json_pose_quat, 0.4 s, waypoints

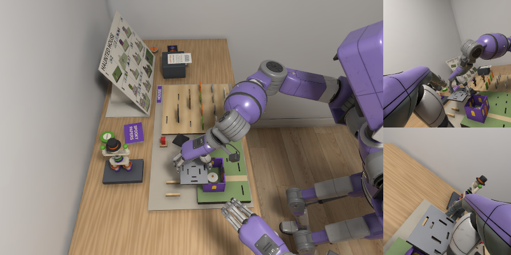R 640 46 128, 1 0 -100, 100 7 1, 81, tips 15 -1 124, 24 94 125, 6 95 125, -10 42 57. L 498 248 230, 12 -57 -82, -70 53 -47, 96, tips 15 12 123, 21 -106 124, 4 -106 125, -13 -107 122. Base. Camera 629 485 887, 2 -62 -78, -100 -4 0
{"right": {"position": [0.640, 0.046, 0.128], "rotation": [0.005, 0.681, 0.733, 0.004], "gripper": 0.081, "thumb": [0.015, -0.001, 0.124], "index": [0.024, 0.094, 0.125], "middle": [0.006, 0.095, 0.125], "ring": [-0.010, 0.042, 0.057]}, "left": {"position": [0.498, 0.248, 0.230], "rotation": [0.061, 0.382, -0.873, 0.298], "gripper": 0.096, "thumb": [0.015, 0.012, 0.123], "index": [0.021, -0.106, 0.124], "middle": [0.004, -0.106, 0.125], "ring": [-0.013, -0.107, 0.122]}, "base": [0.000, 0.000, 0.000]}

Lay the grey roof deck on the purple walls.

{"right": {"position": [0.576, 0.032, 0.111], "rotation": [0.002, 0.681, 0.733, 0.001], "gripper": 0.066, "thumb": [0.015, 0.014, 0.125], "index": [0.024, 0.086, 0.126], "middle": [0.006, 0.086, 0.125]}, "left": {"rotation": [0.061, 0.382, -0.873, 0.297]}}
